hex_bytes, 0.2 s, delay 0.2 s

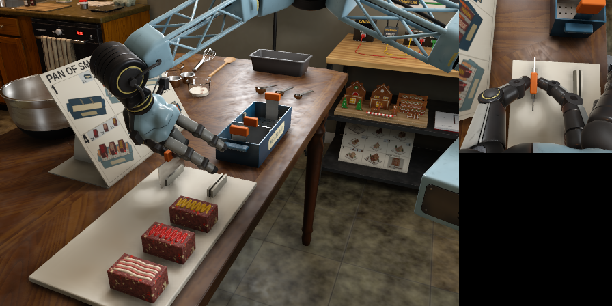R -141 470 908, 23 85 47, 91 -1 -41, 8, tips 0 -20 176, 30 126 156, 0 11 177, -30 126 156. Camera 562, 0 46 89, 100 0 0

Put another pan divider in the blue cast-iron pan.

8E580D6A48AD7ED6D7FFF800800800800800800800800800800800800
